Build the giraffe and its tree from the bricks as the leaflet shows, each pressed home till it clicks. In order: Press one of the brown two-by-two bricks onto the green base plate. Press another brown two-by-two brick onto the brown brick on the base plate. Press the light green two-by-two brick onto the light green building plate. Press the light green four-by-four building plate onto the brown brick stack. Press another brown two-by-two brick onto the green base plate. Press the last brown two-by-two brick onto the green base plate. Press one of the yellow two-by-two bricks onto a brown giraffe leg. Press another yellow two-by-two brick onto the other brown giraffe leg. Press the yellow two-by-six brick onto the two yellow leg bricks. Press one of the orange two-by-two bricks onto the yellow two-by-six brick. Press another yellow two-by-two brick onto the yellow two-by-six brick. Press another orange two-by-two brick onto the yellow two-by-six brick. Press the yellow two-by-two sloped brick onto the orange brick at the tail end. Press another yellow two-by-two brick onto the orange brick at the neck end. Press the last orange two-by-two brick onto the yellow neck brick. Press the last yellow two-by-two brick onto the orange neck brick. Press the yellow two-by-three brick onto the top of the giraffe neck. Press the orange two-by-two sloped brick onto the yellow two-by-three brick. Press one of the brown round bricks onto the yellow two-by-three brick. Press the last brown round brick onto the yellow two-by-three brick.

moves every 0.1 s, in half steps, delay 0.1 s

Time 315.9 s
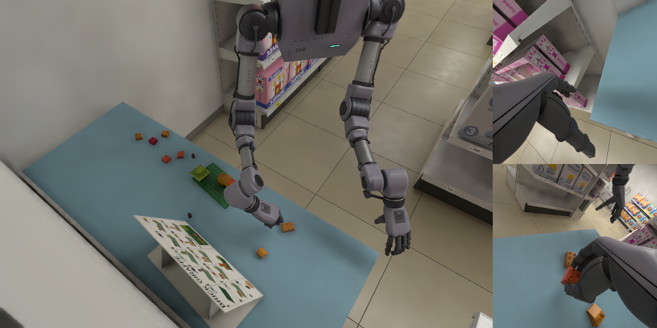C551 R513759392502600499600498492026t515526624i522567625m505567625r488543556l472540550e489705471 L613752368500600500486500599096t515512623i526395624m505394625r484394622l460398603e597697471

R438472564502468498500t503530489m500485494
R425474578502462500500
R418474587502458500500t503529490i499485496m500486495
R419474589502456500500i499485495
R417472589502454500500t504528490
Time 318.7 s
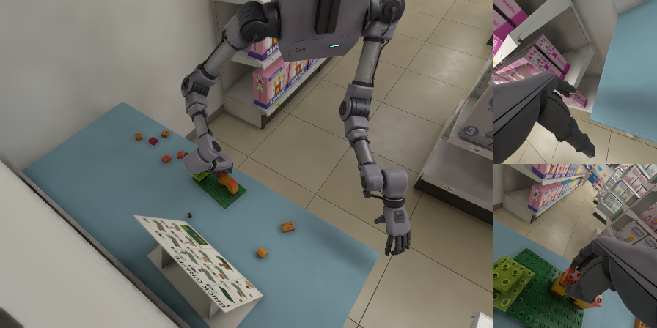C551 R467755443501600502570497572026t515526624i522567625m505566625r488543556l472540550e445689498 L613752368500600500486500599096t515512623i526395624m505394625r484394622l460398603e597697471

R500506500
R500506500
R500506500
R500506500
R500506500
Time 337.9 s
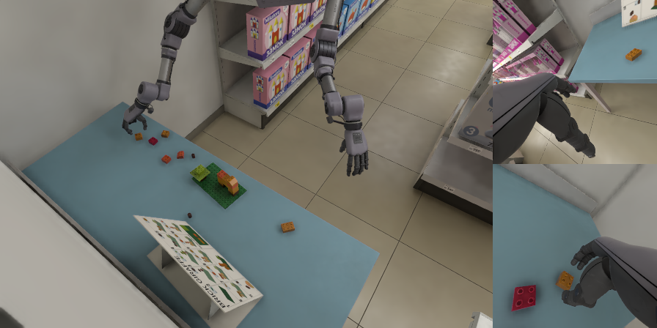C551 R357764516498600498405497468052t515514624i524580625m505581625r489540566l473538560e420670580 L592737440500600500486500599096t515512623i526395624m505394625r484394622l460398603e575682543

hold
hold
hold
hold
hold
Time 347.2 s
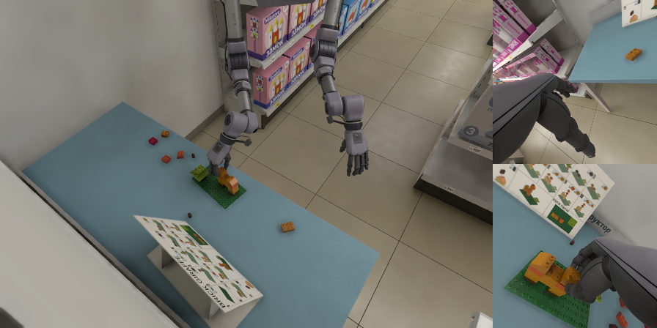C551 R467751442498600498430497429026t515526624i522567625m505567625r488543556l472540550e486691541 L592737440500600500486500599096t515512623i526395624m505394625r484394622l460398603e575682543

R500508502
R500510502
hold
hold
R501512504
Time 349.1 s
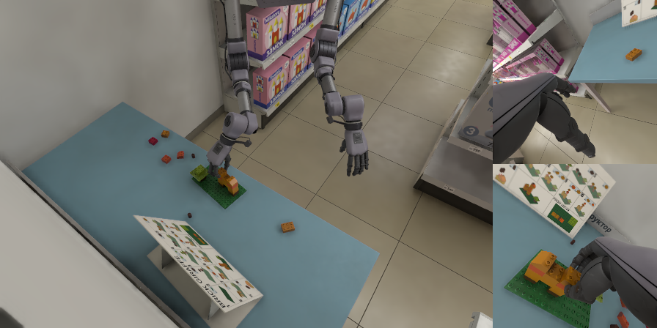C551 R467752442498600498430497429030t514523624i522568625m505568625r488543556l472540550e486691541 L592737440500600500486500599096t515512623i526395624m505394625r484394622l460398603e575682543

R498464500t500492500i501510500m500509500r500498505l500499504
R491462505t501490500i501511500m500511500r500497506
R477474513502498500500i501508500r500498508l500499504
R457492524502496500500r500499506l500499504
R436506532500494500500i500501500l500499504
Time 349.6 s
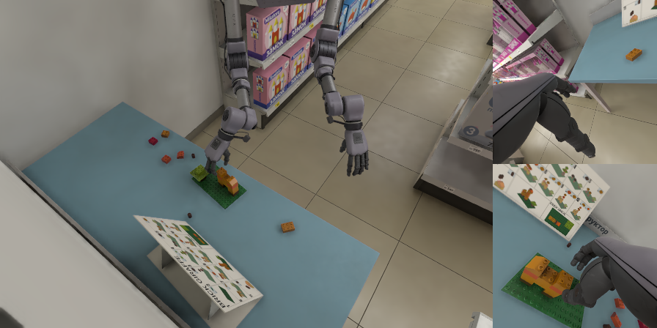C551 R464745444498600499430498428052t515513624i524580625m505580625r489540563l473539555e482692545 L592737440500600500486500599096t515512623i526395624m505394625r484394622l460398603e575682543

R411518546500494500500r500500502l500499504
R396522556500492500500
R389522561500492500500l500499501
R389522561498490500500
R387524559498490500500
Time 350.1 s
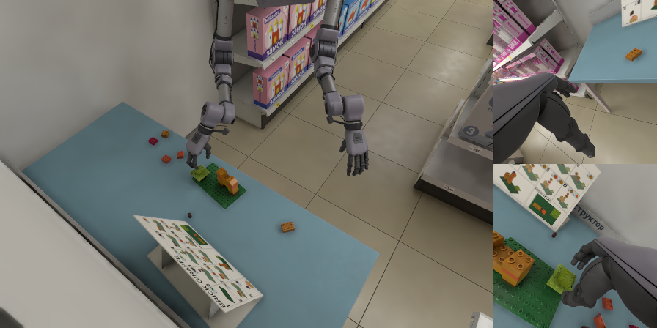C551 R440750457498600498435498424054t515512624i524581625m505581625r489540566l473538559e460692559 L592737440500600500486500599096t515512623i526395624m505394625r484394622l460398603e576682543

R389524559500492500500
R389522559500492500500
R390522558500492500500
R398522555500492500500
R409520548500492500500
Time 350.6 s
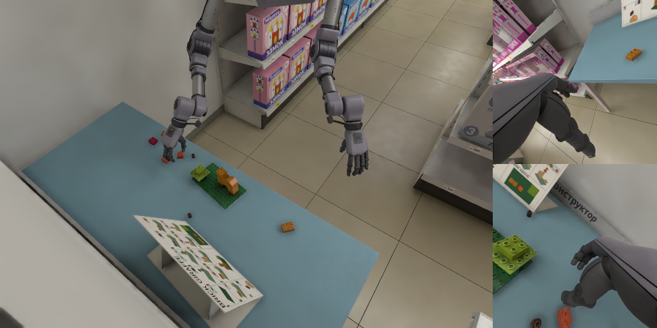C551 R411756472498600498442497419054t515512624i524581625m505581625r489540566l473537559e437683571 L592737440500600500486500599096t515512623i526395624m505394625r484394622l460398603e575682543

R432522535
R453526524500496500500
R477534513
R491538505
R500526500
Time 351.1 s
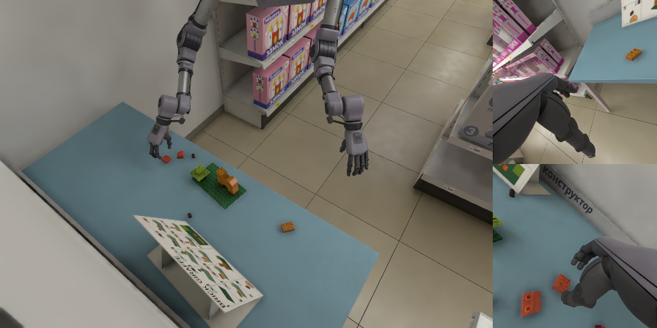C551 R398763479499600498445498417054t515512624i524581625m505581625r489540566l473537559e433681571 L592737440500600500486500599096t515512623i526395624m505394625r484394622l460398603e575682543

R502510500
hold
hold
hold
hold
hold
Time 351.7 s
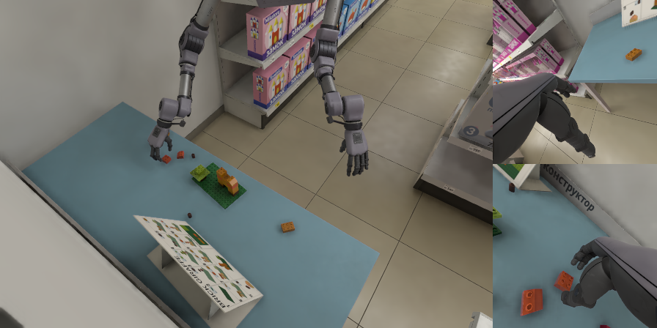C551 R398765479499600498445497417054t515512624i524581625m505581625r489540566l473537559e434682570 L592737440500600500486500599096t515512623i526395624m505394625r484394622l460398603e575682543

R500516498t500504500i500496500m500497500
R499532496t500508500i499493500m500493500
R501540496t500511500i499490500m500490500
R502538498t500511500i499489500m500489500
R500524500t500510500i499489500m500489500
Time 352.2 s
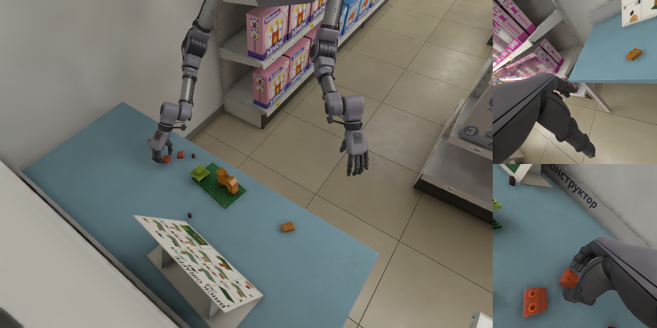C551 R398772478499600498445498417034t515522624i523571625m505571625r489540566l473537559e439684565 L592737440500600500486500599096t515512623i526395624m505394625r484394622l460398603e575682543

Rt500508500i500496500m500495500
R500502500500502500500t500504499i500498499m500497499
R500502502t502522493i499491497m500491496r500500498l500501498
Rt504537485i499482494m500483492r500500497l500500497
Rt505540482i498480493m500480491
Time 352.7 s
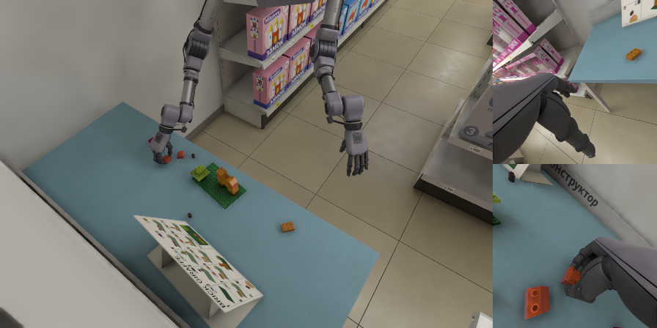C551 R398773478499600498444497417026t515526624i522567625m505567625r489540564l473538557e440685564 L592737440500600500486500599096t515512623i526395624m505394625r484394622l460398603e575682543

Rt505541481i498477492m500478490r500500497l500500498
Rr500500497l500500498
Rl500500498
Rt505538483i498479493m500480491r500500497l500500498
Rt505535486i498481494m500482493l500501498
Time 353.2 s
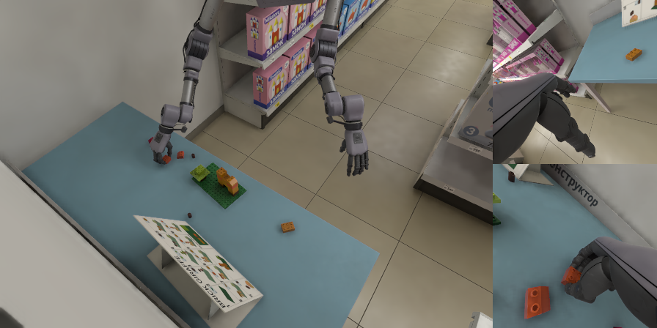C551 R398773478499600498444497417025t515527624i522567625m505567625r489540560l473538554e440685564 L592737440500600500486500599096t515512623i526395624m505394625r484394622l460398603e575682543

Rt504532487i499483494m500483493r500501497l500501498
Rt504530489i499484495m500484494l500501498
Rt503528490i499485495m500485494
R500498500t503526491i499486496m500486495r500501499l500501499
R498482500t503525492m500487495l500501499
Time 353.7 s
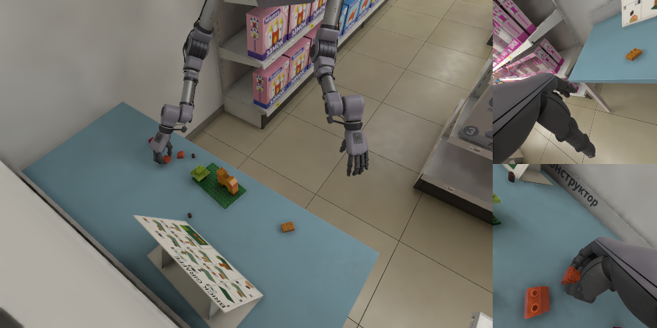C551 R398773478499600498444497417026t515526624i522567625m505567625r488541557l473539552e439685564 L592737440500600500486500599096t515512623i526395624m505394625r484394622l460398603e575682543

R500464500t503524492i499487496r500501499
R508454497r500501499l500501499
R521456489t503526491i499486496
R541464477500504500500t503528490i499485495m500485494
R564470466500506500500t504530489i499484495
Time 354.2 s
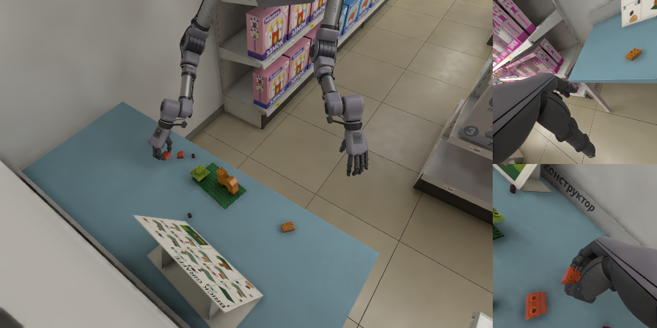C551 R401763476498600498443497418026t515526624i522567625m505567625r488543556l472540550e436683570 L592737440500600500486500599096t515512623i526395624m505394625r484394622l460398603e575682543

R587472455500506498500m500484494
R600468449500508498500
R606464444500508500500
R608464444500508500500
R606466444500508500500
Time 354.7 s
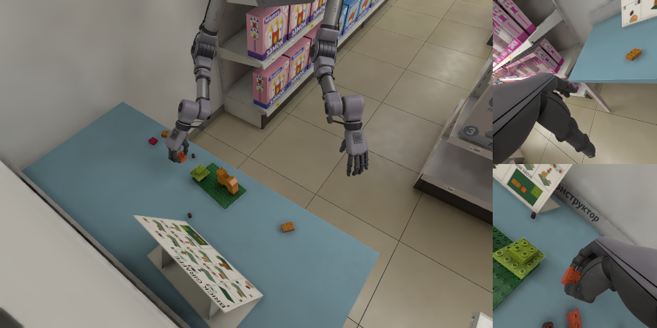C551 R426755463499600498438497422026t515526624i522567625m505567625r488543556l472540550e451690564 L592737440500600500486500599096t515512623i526395624m505394625r484394622l460398603e575682543

R606466444500508500500t503529490m500485494
R610464444500508500500
R608464444500508498500
R602466447500508498500
R594470450500508500500t503528490i499485495m500486494
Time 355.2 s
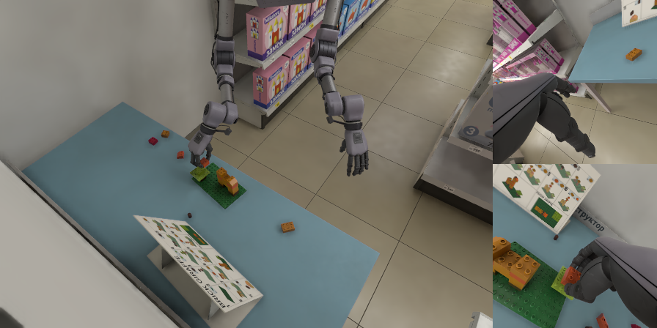C551 R453746449499600497432497427026t515526624i522567625m505566625r488543556l472540550e474693550 L592737440500600500486500599096t515512623i526395624m505394625r484394622l460398603e575682543

R578476460500506500500
R561486470500504500500
R536504481500504500500
R519518492
R506516497
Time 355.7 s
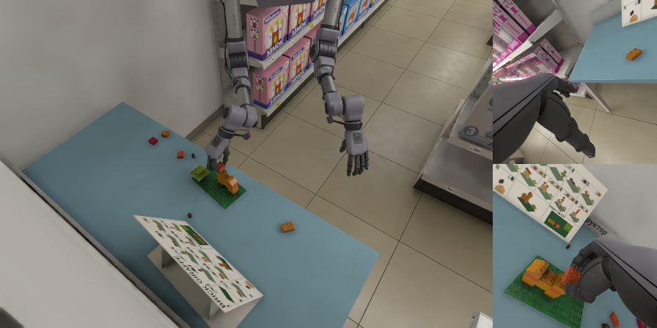C551 R467744442499600497429497430026t515526624i522566625m505566625r488543556l472540550e486691542 L592737440500600500486500599096t515512623i526395624m505394625r484394622l460398603e575682543

hold
R500502500
hold
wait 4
R498502498
R496504499502500500500
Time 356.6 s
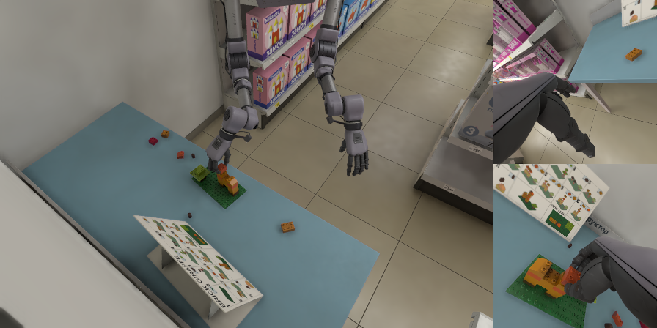C551 R467745442499600497429497430026t515526624i522566625m505566625r488543556l472540550e486691542 L592737440500600500486500599096t515512623i526395624m505394625r484394622l460398603e575682543

R498504498
R498504498
R500506500
R500506500
R500506500
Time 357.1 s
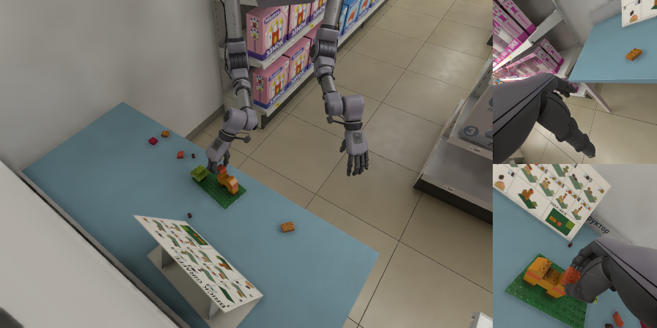C551 R467746442499600498429498430026t515526624i522566625m505566625r488543556l472540550e485691542 L592737440500600500486500599096t515512623i526395624m505394625r484394622l460398603e575682543

R500506502
R500508502
R501510504t503530489m500486494
R501512504
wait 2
R501502504t504532488i499485495m500485494
R500496502
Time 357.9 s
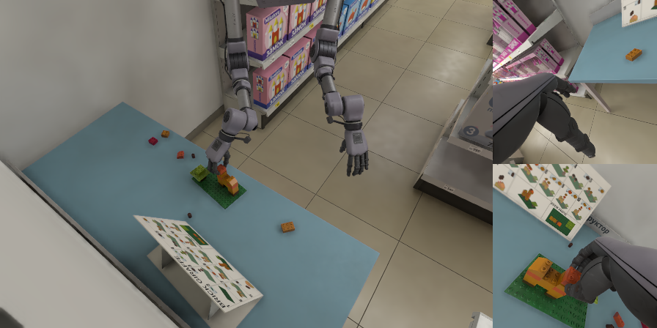C551 R467747442499600498429498430026t515526624i522566625m505566625r488543556l472540550e485691542 L592737440500600500486500599096t515512623i526395624m505394625r484394622l460398603e575682543

R500492500
R500488498
hold
hold
R500500502
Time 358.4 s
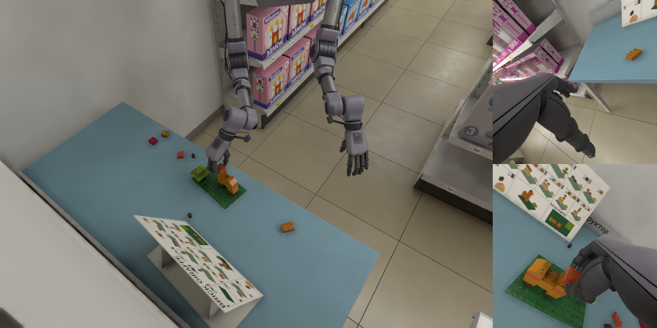C551 R467745442499600498429498430026t515526624i522566625m505566625r488543556l472540550e485691542 L592737440500600500486500599096t515512623i526395624m505394625r484394622l460398603e575682543

hold
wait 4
R502504500
R502506500500502500500
R502508500
R500508498
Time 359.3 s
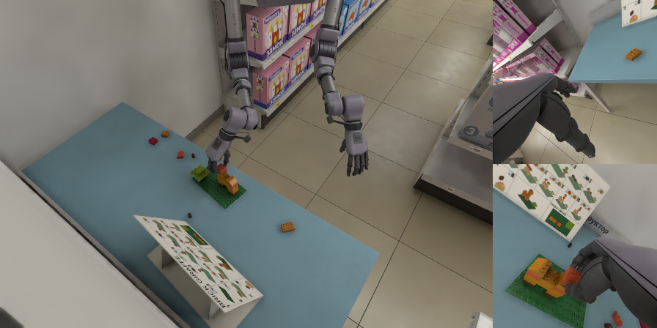C551 R467746442499600498428498430026t515526624i522566625m505566625r488543556l472540550e486691542 L592737440500600500486500599096t515512623i526395624m505394625r484394622l460398603e575682543

R500508500
R500506500
R500506502
R500508502
R500510502
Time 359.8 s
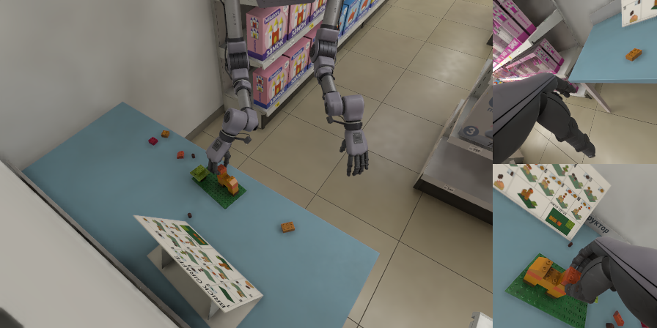C551 R467747442499600498428498430026t515526624i522566625m505566625r488543556l472540550e486691542 L592737440500600500486500599096t515512623i526395624m505394625r484394622l460398603e575682543

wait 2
R501512504
R501516506
R501520506
R501522508
Rt506532488i499485496
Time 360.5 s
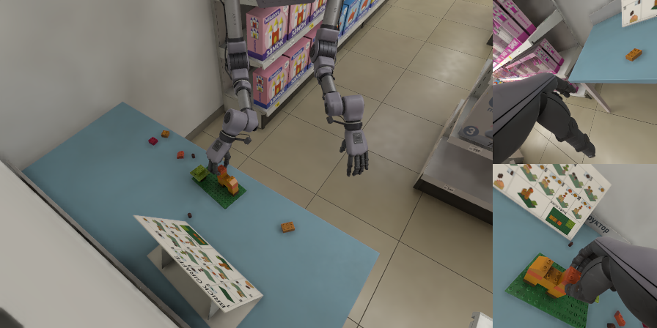C551 R467748442499600498428497430026t514526624i522566625m505566625r488543556l472540550e486691542 L592737440500600500486500599096t515512623i526395624m505394625r484394622l460398603e575682543

hold
Rt506533487
hold
R501516506t504525492i499489497m500489496
R501508504t501509498i500496499m500496499
R500500500t500499500i500501500m500501500
R500498500
hold
Rt500499500i500501500m500501500
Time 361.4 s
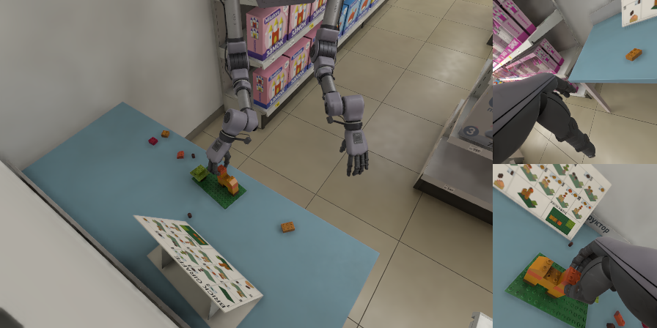C551 R467747442499600498428498430030t515523624i522568625m505568625r488543556l472540550e486691541 L592737440500600500486500599096t515512623i526395624m505394625r484394622l460398603e575683543

R500496500t500498500i500503500m500503500
R500482500t500494500i501507500m500507500r500499503l500499502
R500466500t500492500i501509500m500509500r500498506l501498505
R493464507500502500500t500491500i501510500m500510500r500497507l501498506
R484472516500506500500r500499506l500498505
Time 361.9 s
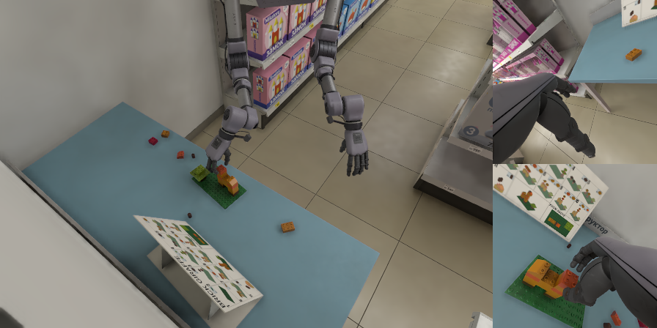C551 R467742442499600498428498431047t515515624i523577625m505578625r489540561l473538555e485691542 L592737440500600500486500599096t515512623i526395624m505394625r484394622l460398603e575682543

R468492532500514500500t500497500r500500504l500499504
R451508547500522500500r500500503
R434520565500528500500l500500502
R419524579500534500500
R414526586500536500500
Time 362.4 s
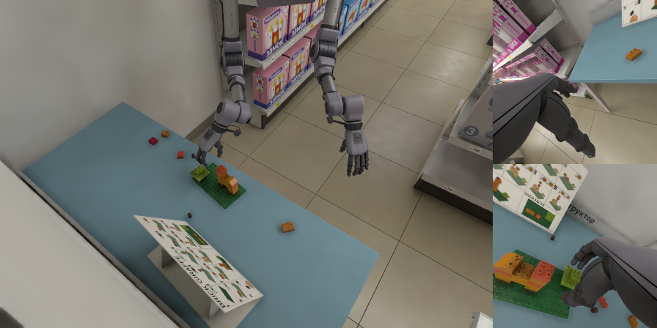C551 R453744456499600498416498446054t515512624i524581625m505581625r489540566l473537559e477694552 L592737440500600500486500599096t515512623i526395624m505394625r484394622l460398603e575682543

R412526586502538502500
R414526586502538502500
R414528586500538500500
R410528588500538500500
R412526586502536502500
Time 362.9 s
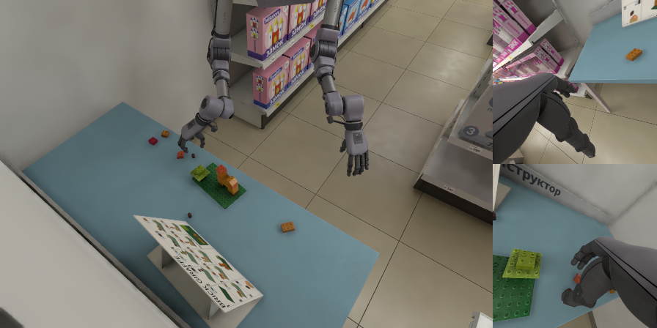C551 R431751478498600498403498478054t515512624i524581625m505581625r489540566l473537559e461693566 L592737440500600500486500599096t515512623i526395624m505394625r484394622l460398603e576682543

R412526586502538502500
R412526586502538502500
R412526586500538500500
R412526588500538500500
R412526588502536502500
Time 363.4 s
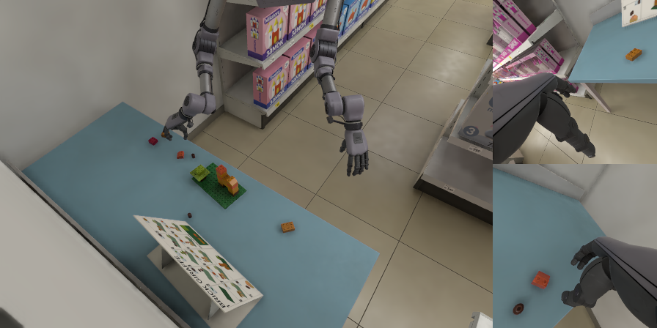C551 R408757500498600499401498511054t515512624i524581625m505581625r489540566l473537559e444687577 L592737440500600500486500599096t515512623i526395624m505394625r484394622l460398603e575682543

R412528586502536502500
R423524574500534500500
R434520567500530500500
R455518546500520500500
R473518528502512500500
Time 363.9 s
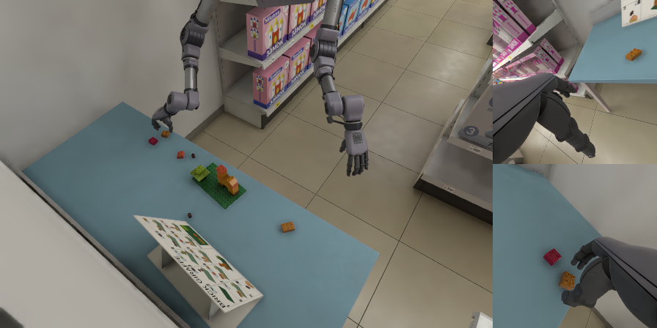C551 R389763518497600500407497537054t515512624i524581625m505581625r489540566l473537559e433680581 L592737440500600500486500599096t515512623i526395624m505394625r484394622l460398603e575682543

R487514512
hold
hold
hold
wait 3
R502500500500492500500
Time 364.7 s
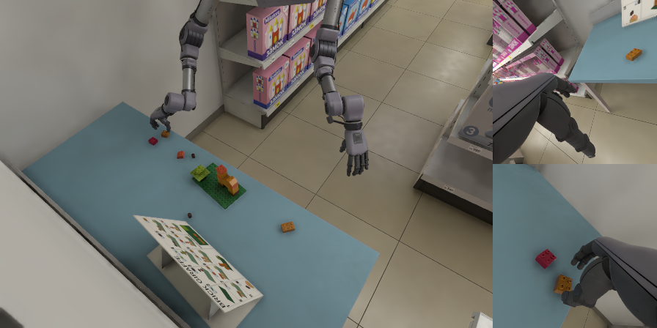C551 R388765520498600501408497539054t515512624i524581625m505581625r489540566l473537559e433681580 L592737440500600500486500599096t515512623i526395624m505394625r484394622l460398603e575682543

R504502499500484500500
R506506499500478500500
R506508497500476500500
R504516498498482500500
R502526500498490500500
